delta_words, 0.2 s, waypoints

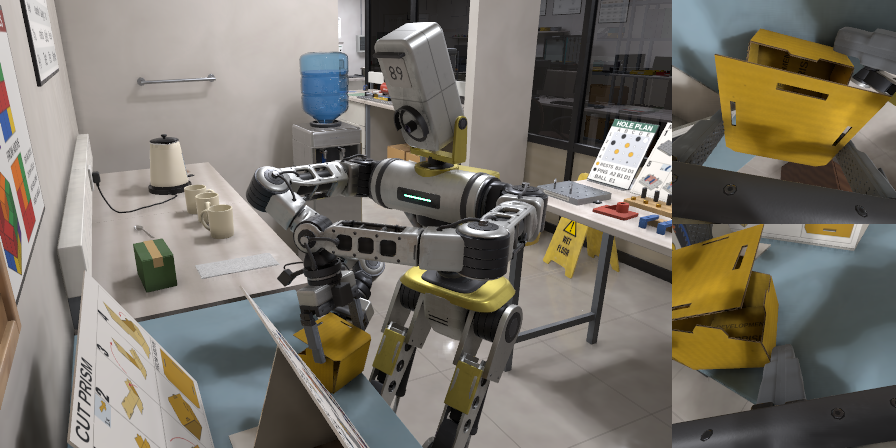R -40 598 940, -49 52 -70, -85 -10 52, 0. L -5 535 855, 20 97 -16, 64 0 77, 107. Base. Camera 615, -1 33 94, 100 2 0

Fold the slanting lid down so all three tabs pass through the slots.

R down 1 tipaway 0 L left 9 down 6 away 7 tipnear 5 tipright 6 close 12 B500500500
